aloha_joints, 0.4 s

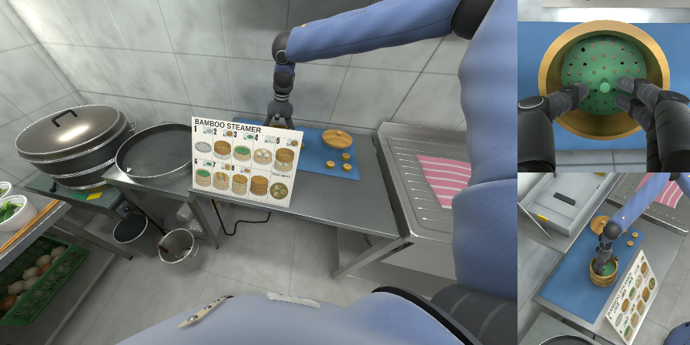R joints 113 28 -119 97 -69 17 89, 813 -132 111, 1 2 -100, 35 94 3, 38, tips 0 -33 177, 15 28 178, -15 28 178. Torso joints 666. Base. Camera 136 -9 618, 66 -3 -75, -5 -100 0
[1.972, 0.481, -2.070, 1.696, -1.198, 0.305, 1.546, 0.25, 0.000, -0.033, 0.177, 0.015, 0.028, 0.178, -0.015, 0.028, 0.178, 0.666, 0.000, 0.000, 0.000]

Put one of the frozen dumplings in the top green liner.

[2.048, 0.511, -2.063, 1.723, -1.239, 0.362, 1.516, 0.24, 0.000, -0.031, 0.177, 0.015, 0.029, 0.178, -0.015, 0.029, 0.178, 0.666, 0.000, 0.000, 0.000]
